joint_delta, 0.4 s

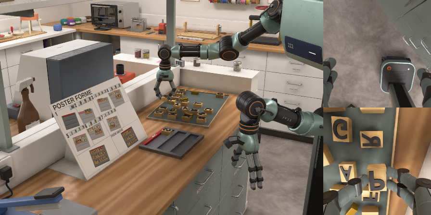R joints 27 43 54 37 -89 10, 485 -601 71, 0 0 -100, 84 -55 0, 25, tips 0 -21 145, 12 21 147, -12 21 147. L joints 18 8 96 8 -114 91, 497 281 107, 0 0 -100, 0 -100 0, 126, tips 0 75 145, 12 -74 147, -12 -74 147. Torso joints 846. Base. Camera 1085 1268 760, -28 -89 -36, -95 30 0

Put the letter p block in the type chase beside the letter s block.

R490426603429447426485t500510497i500491498m500491498 L500500499500500500500 B500500500
